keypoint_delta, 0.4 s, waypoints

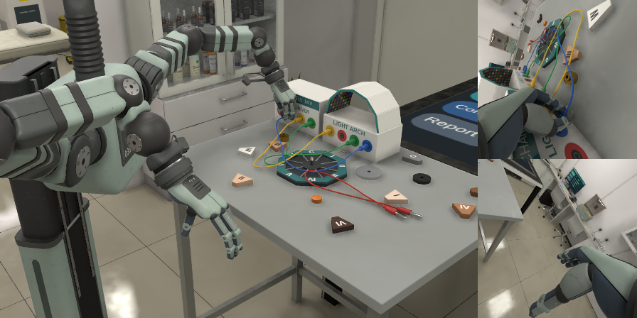R -62 518 740, 0 100 0, 88 0 -48, 81, tips 13 -10 103, 18 89 104, 3 90 105, -11 90 102. L 133 668 1643, 14 96 24, -53 -13 84, 6, tips 16 -30 104, 20 -48 106, 6 -50 105, -9 -36 47. Base. Camera 718, -1 45 89, 100 3 0

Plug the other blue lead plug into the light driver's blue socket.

R502500502501500500501500500 L496501495506499498500498509t500501500i500500500m500500500r500500500 B500500500
